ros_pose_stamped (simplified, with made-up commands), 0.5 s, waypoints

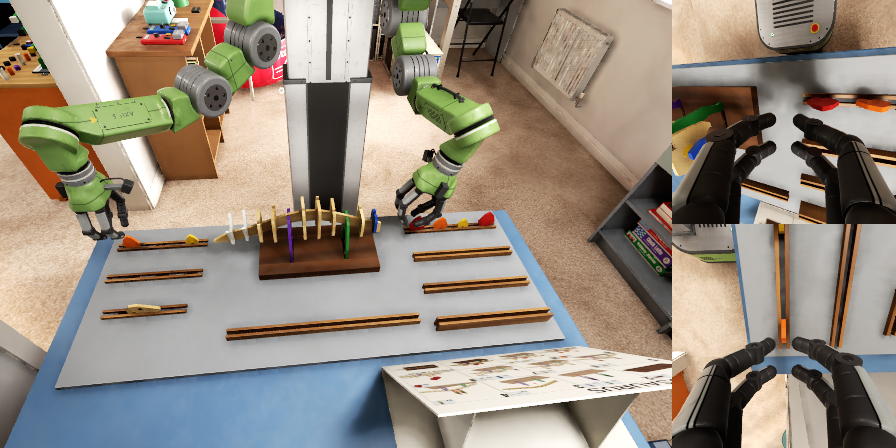R 404 -536 87, 0 0 -100, 100 0 0, 17, tips 18 -17 147, 18 17 147, -18 16 147, -18 -17 147. L 431 149 100, 1 -31 -95, 6 95 -31, 18, tips 18 17 147, 18 -17 147, -18 -17 146, -18 17 147. Base. Camera 987 -115 698, -67 10 -74, 11 99 4
right_pose: {position: {x: 0.4040, y: -0.5362, z: 0.0866}, orientation: {x: 0.707, y: 0.707, z: 0.000, w: 0.001}}
right_gripper: {position: 0.0174}
right_thumb: {thumb_x: 0.0182, thumb_y: -0.0166, thumb_z: 0.1465}
right_index: {index_x: 0.0184, index_y: 0.0169, index_z: 0.1465}
right_middle: {middle_x: -0.0184, middle_y: 0.0165, middle_z: 0.1467}
right_ring: {ring_x: -0.0184, ring_y: -0.0170, ring_z: 0.1465}
left_pose: {position: {x: 0.4313, y: 0.1488, z: 0.1000}, orientation: {x: 0.030, y: 0.987, z: -0.157, w: 0.007}}
left_gripper: {position: 0.0180}
left_thumb: {thumb_x: 0.0181, thumb_y: 0.0171, thumb_z: 0.1466}
left_index: {index_x: 0.0184, index_y: -0.0169, index_z: 0.1466}
left_middle: {middle_x: -0.0184, middle_y: -0.0165, middle_z: 0.1463}
left_ring: {ring_x: -0.0184, ring_y: 0.0167, ring_z: 0.1467}
base: {forward: 0.0000, left: 0.0000, turn_left: 0.000}

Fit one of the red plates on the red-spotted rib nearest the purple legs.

right_pose: {position: {x: 0.4035, y: -0.5373, z: 0.0824}, orientation: {x: 0.707, y: 0.707, z: 0.001, w: 0.001}}
right_gripper: {position: 0.0178}
right_thumb: {thumb_x: 0.0182, thumb_y: -0.0167, thumb_z: 0.1465}
right_index: {index_x: 0.0184, index_y: 0.0172, index_z: 0.1466}
right_middle: {middle_x: -0.0184, middle_y: 0.0166, middle_z: 0.1462}
right_ring: {ring_x: -0.0184, ring_y: -0.0171, ring_z: 0.1465}
left_pose: {position: {x: 0.4225, y: 0.1681, z: 0.1089}, orientation: {x: -0.247, y: 0.963, z: -0.101, w: -0.025}}
left_gripper: {position: 0.0188}
left_thumb: {thumb_x: 0.0181, thumb_y: 0.0166, thumb_z: 0.1468}
left_index: {index_x: 0.0184, index_y: -0.0167, index_z: 0.1468}
left_middle: {middle_x: -0.0184, middle_y: -0.0171, middle_z: 0.1467}
left_ring: {ring_x: -0.0184, ring_y: 0.0170, ring_z: 0.1465}
base: {forward: 0.0001, left: 0.0001, turn_left: 0.000}
